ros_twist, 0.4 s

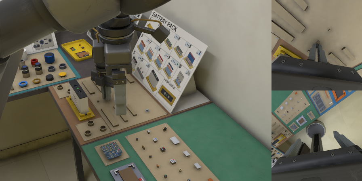R 372 -107 458, 0 0 -100, 0 -100 0, 110. L 342 519 20, 0 0 -100, 78 -63 0, 8. Base. Camera 350 -723 868, 8 83 -55, 99 -10 -1

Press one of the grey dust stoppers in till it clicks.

right_twist: {linear: {x: 0.000, y: 0.000, z: 0.000}, angular: {x: 0.00, y: 0.00, z: 0.00}}
right_gripper: {position: 0.110}
left_twist: {linear: {x: -0.024, y: -0.015, z: 0.065}, angular: {x: 0.00, y: 0.00, z: 0.30}}
left_gripper: {position: 0.000}
cmd_vel: {linear: {x: 0.000, y: 0.000}, angular: {z: 0.000}}
